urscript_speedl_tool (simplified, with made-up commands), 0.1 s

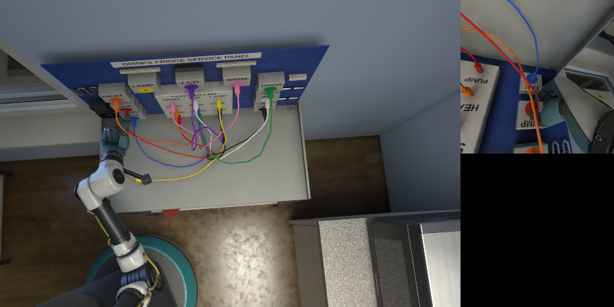R -316 1094 300, 19 1 98, -39 92 7, 10, tips 15 29 124, 15 65 125, 6 43 74, -10 40 66, -21 39 59. Base. Camera 1270, 0 98 18, 100 0 0

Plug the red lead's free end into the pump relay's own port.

speedl(in_tool([0.005, -0.007, 0.002, 0.06, -0.03, 0.10]), a=5)
rq_move(239)
set_thumb([-0.003, 0.041, -0.005])
set_index([0.002, -0.051, 0.002])
set_middle([0.000, 0.000, 0.000])
set_ring([0.000, 0.000, 0.000])
set_little([0.000, 0.000, 0.000])
set_base([0.000, 0.000, 0.00])
